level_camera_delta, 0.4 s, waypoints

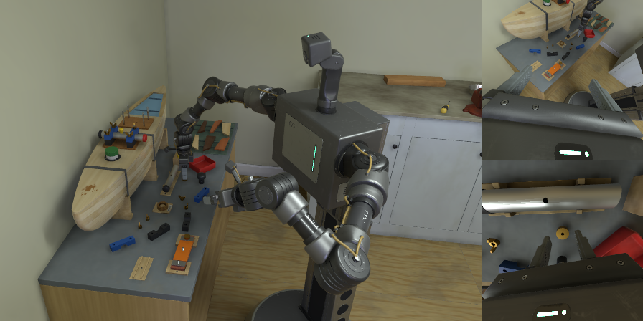R -237 1233 1871, 1 100 0, -7 0 100, 46. L -20 786 1081, -38 57 73, 89 3 45, 110. Base. Camera 1273, 2 52 85, 100 -4 0

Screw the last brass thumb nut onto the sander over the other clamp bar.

R500522500501498501500 L500500500 B500500500
